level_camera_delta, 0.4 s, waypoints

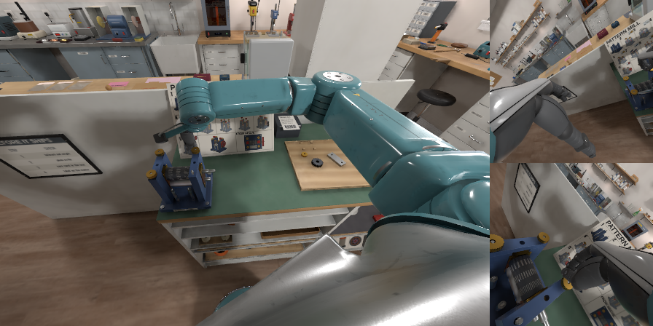R -163 349 378, -1 100 1, -52 -1 85, 0, tips 27 52 118, 23 57 125, 4 57 125. L -376 63 112, 0 100 0, 50 0 -87, 96, tips 15 12 123, 21 -106 124, 4 -106 125. Base. Head -30 48. Camera 1385, 0 74 67, 100 0 0

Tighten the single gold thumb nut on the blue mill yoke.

R505501495499500498536t489468506i501515501m502516500 L501499499500500500500
